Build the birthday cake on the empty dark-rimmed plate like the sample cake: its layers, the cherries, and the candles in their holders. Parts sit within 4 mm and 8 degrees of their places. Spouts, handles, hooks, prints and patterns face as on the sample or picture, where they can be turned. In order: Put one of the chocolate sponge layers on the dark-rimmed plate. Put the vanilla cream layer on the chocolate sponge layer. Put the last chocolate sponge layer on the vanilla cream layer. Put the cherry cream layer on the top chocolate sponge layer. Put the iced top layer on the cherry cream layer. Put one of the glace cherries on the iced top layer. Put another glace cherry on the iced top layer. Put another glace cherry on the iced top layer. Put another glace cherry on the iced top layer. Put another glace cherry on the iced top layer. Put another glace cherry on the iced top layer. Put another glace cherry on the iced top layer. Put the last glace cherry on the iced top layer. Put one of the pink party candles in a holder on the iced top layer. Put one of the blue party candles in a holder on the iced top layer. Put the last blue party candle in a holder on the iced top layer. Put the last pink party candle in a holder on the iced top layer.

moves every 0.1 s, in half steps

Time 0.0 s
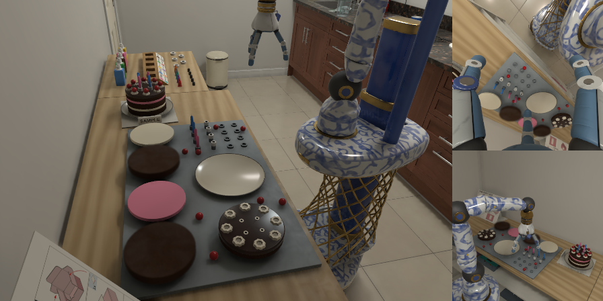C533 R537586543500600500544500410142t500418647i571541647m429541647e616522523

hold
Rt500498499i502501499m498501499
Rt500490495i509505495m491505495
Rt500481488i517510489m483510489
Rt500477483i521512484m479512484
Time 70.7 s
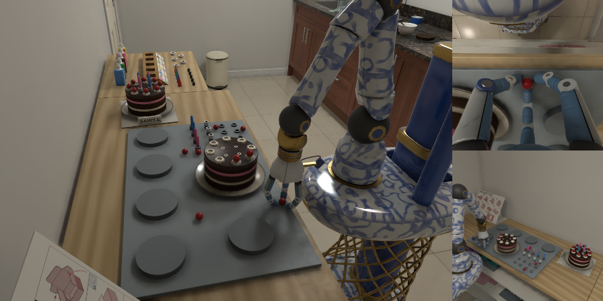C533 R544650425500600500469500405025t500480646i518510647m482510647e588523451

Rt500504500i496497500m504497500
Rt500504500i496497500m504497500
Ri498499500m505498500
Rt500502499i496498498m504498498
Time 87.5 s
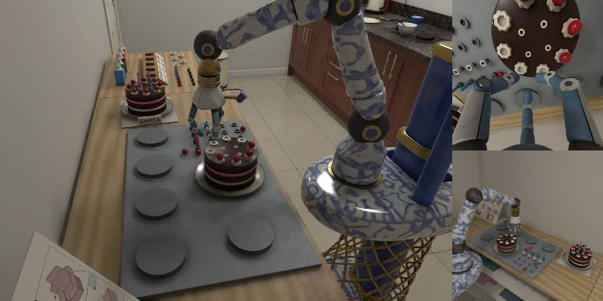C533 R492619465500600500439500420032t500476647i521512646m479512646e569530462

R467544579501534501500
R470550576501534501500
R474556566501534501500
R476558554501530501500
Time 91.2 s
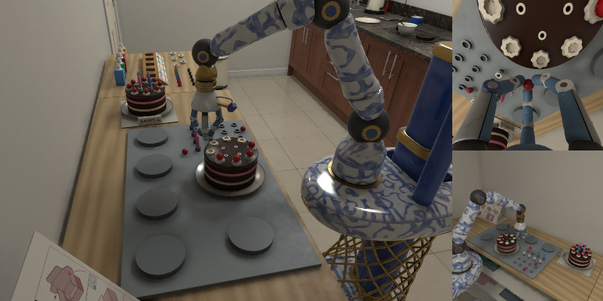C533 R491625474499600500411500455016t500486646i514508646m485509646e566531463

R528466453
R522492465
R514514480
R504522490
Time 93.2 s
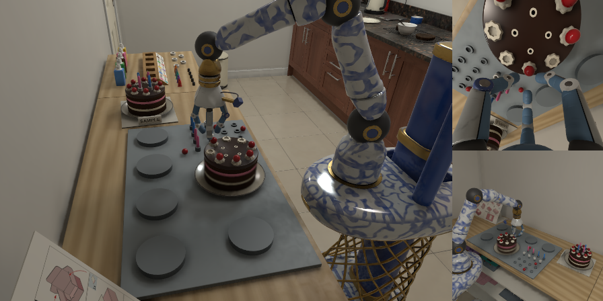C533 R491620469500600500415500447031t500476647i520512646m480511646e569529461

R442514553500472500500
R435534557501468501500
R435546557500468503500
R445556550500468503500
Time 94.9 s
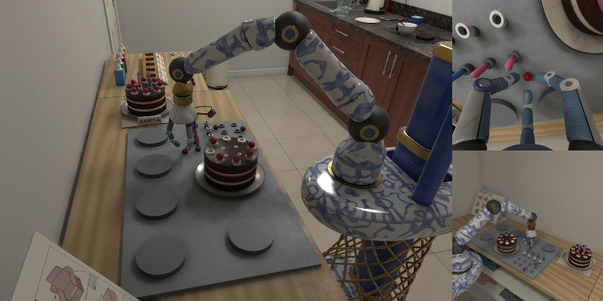C533 R471644488500600500446500416031t500476647i520512646m480512646e545548473

R500532500
R500526500
R500518500t500503500i499499500m502499500
Rt500505500i497498500m504498500
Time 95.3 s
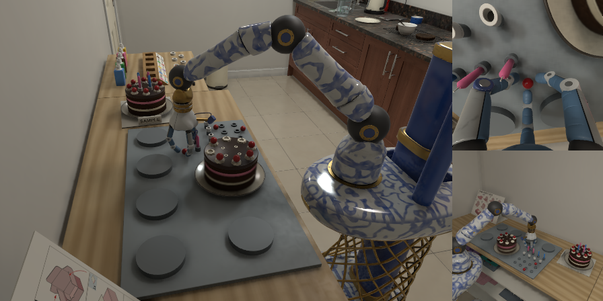C533 R471650488500600500446500416030t500477647i520512646m480511646e543551474

R500504500t500505500
Rt500505500i497498500m504498500
Rt500505500i496498500m504498500
Rt500505500i496498500m504498500
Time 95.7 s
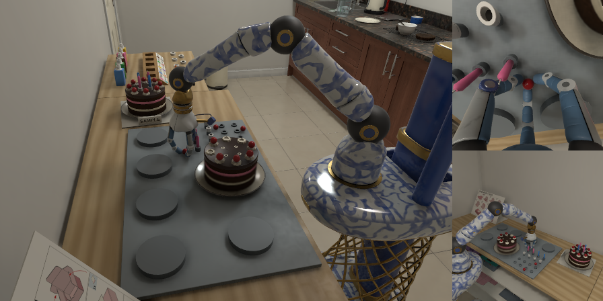C533 R471651488500600500446500416021t500483647i517510646m484509646e543551474

Rt500505500i496498500m504498500
Rt500503498i497498498m503498498
Rt500505497i493495496m508495496
R500498500t500505496i492495495m508495495
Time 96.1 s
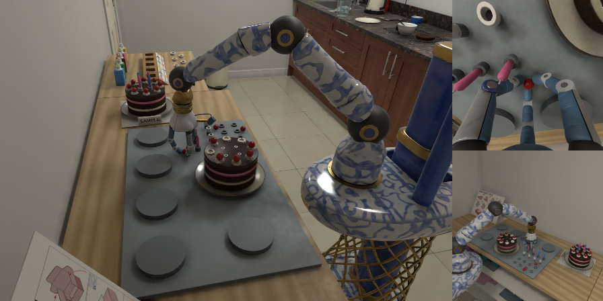C533 R471651488500600500446500416017t500485646i515509646m486508646e543551474

R500486500
R501472499
R507456490500504500500i493496497m507497497
R515442478500508500500
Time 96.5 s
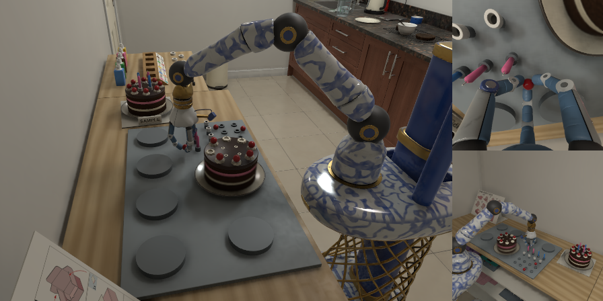C533 R472645487500600500445500417016t500485646i515508646m486508646e545548473

R527430460501512499500
R537424444501514499500
R543428434500514500500
R548434429499514499500
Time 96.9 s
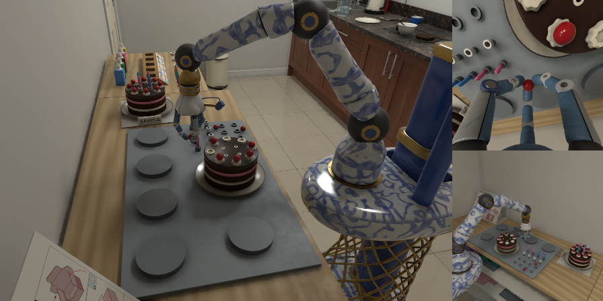C533 R479629476499600501437500423015t500485645i515508646m487508646e556538466

R549442428499514499500
R547452426499514499500
R543470434500512497500
R535492445500510497500
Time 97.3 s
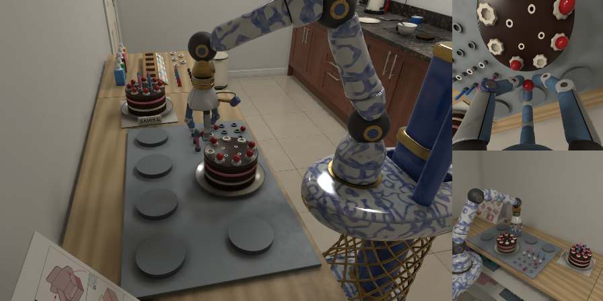C533 R490619460500600500429500429015t500485645i515508646m487508646e567530460

R526514461499508499500
R516530477500506500500
R507530490
R500522497t500503499i495497498m505497498
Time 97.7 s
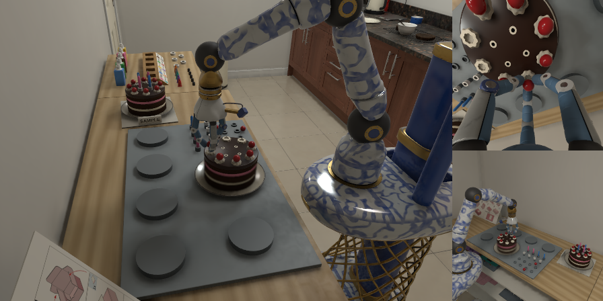C533 R493623454500600501426500433015t500485645i515508646m487508646e569529458

R500512500t500501499i498499499m502499499
R500506500t500499500i501500500m499500500
Rt500499500i501501500m499501500
Rt500498500i501501500m499501500
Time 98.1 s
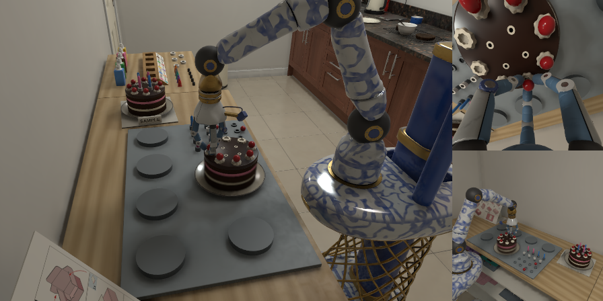C533 R493625454500600501426500433018t500484646i516509646m485508646e568530458

Rt500498500i502501500m498501500
Rt500497500i502501500m497502500
Rt500497500i502501500
Rt500497500
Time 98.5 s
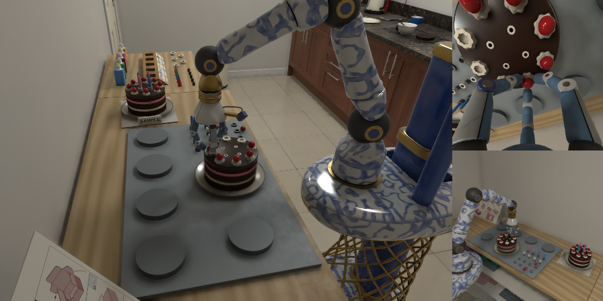C533 R493625454500600501426500433025t500480646i518510646m482510646e568530458

Rm498501500
Rt500498501
Ri501501500
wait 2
R500488500
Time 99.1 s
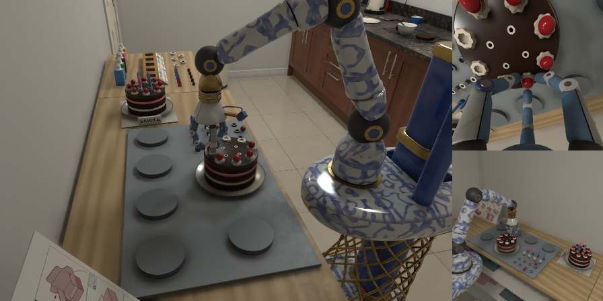C533 R493625454500600501426500433029t500478647i519511646m481511646e568530458

R501476501t500497500i503501500m497502500
R501464501500502500500t500496500i503502500m496502500
R502458504
R506464517499502499500
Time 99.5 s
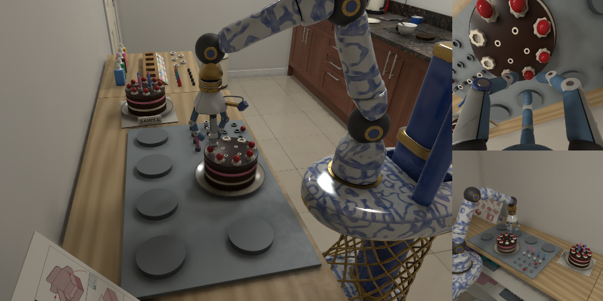C533 R494618454500600501425500433035t500474647i522513646m478513646e571528458

R514476532499504499500
R520490549500506500500i501500500
R527502564500506500500
R532514577501506499500
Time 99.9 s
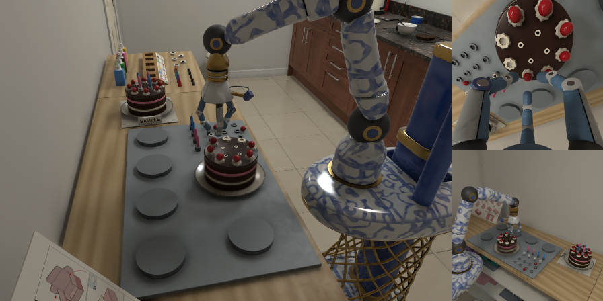C533 R499616467500600500423500437037t500474647i523513646m477513646e575527460

R534520587501508499500
R535526588500508500500
R535532588500508500500
R535534585500510500500
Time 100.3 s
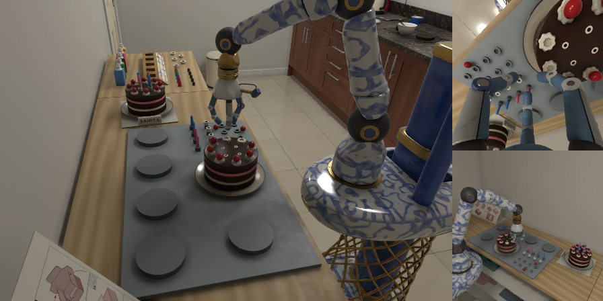C533 R507622487500600499419500442037t500474647i523513646m477513646e578526464

R534534584501510499500
R535536585501508499500
R534538584501508501500
R534538584501508501500
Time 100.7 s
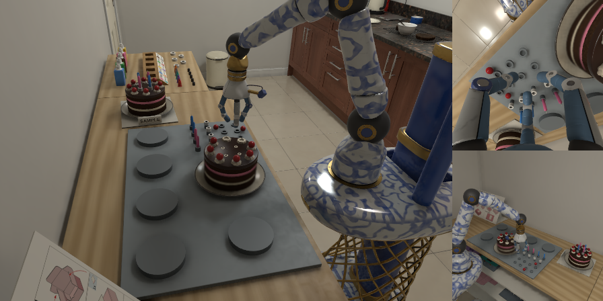C533 R514630506500600500415500447037t500474647i523513646m477513646e577527469

R535538582501508499500
R533540581501508499500
R530538576501508501500
R524530562501508501500
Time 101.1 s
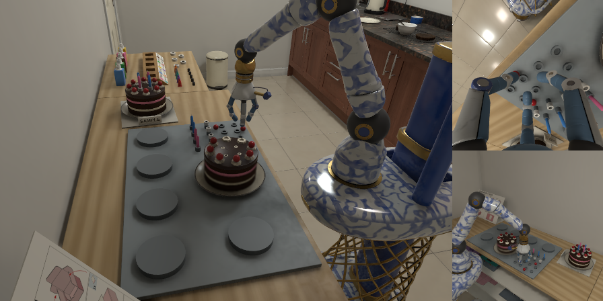C533 R521639523500600500412500453037t500474647i523513646m477513646e573531477

R518524548
R514516532501504499500
R509510520
R503504508
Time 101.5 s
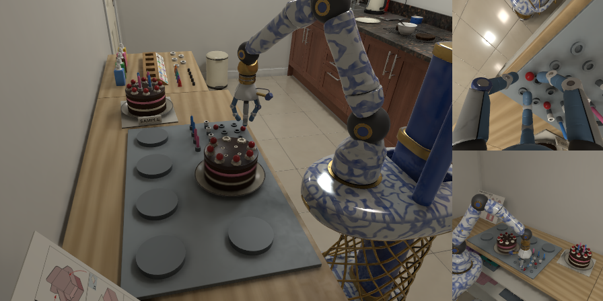C533 R524642529501600500411501455037t500474647i523513646m477513646e571533481

hold
hold
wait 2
R500508500
R500516500
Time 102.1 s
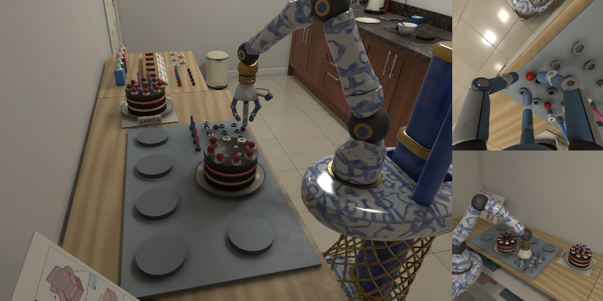C533 R524643529501600500411501455037t500474647i523513646m477513646e571533482

R500526500499500501500
R500532500
R500526500
R500516500t500503500i498499500m502499500
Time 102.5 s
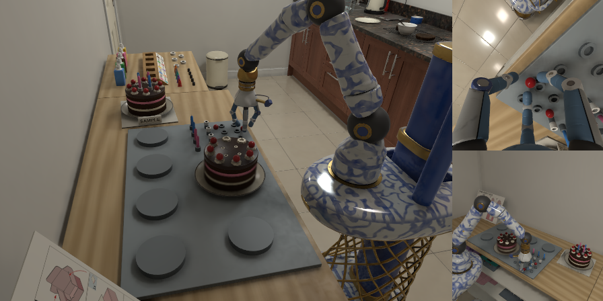C533 R524649529500600500411500455037t500474647i523513646m477513646e568535484

R500508500t500505500i496498500m504498500
R500504500t500505500
Rt500505500i496498500m504498500
Rt500505500i496498500m504498500
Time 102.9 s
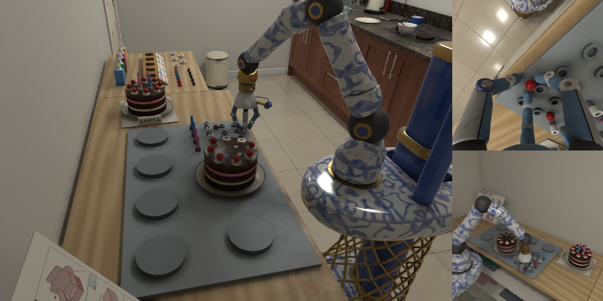C533 R524650529500600500411500455027t500480647i519511646m481511646e568535484

Rt500505500i496498500m504498500
Rt500505500i496498500m504498500
Rt500505500i500500501m500501500
Rt500505500i501500500m499501500
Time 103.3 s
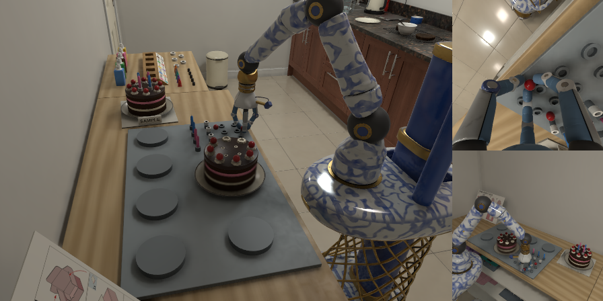C533 R524650529500600500411500455019t500486647i517510647m483509647e568535484

Rt500505500
Rt500505500i500500499
R500496500t500502498i495497498m504498498
R500484500t500504497i491495496m508495496
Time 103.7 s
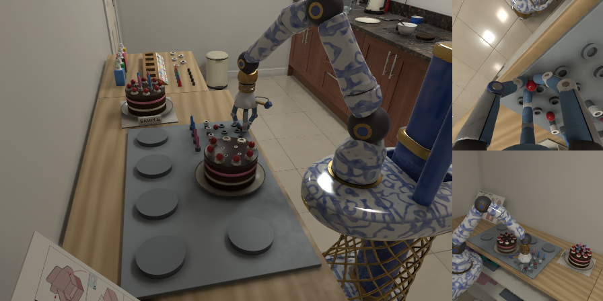C533 R524650529500600500411500455017t500491647i517510647m482510647e568535484

R500472494t500504497i490495496m509495496
R498462484
R498456468i492497497
R495452441
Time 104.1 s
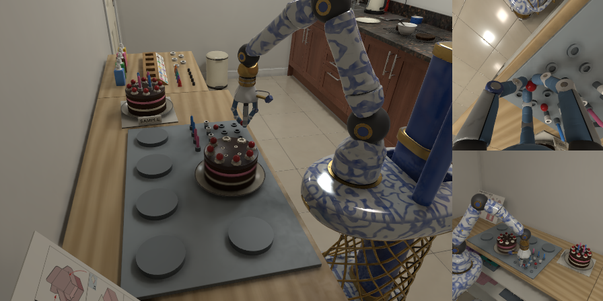C533 R523642526500600500411500455014t500491645i515508646m484509646e572532480

R492450421501498499500
R492452410i493496497m507497497
R490458405500500500500
R490462403
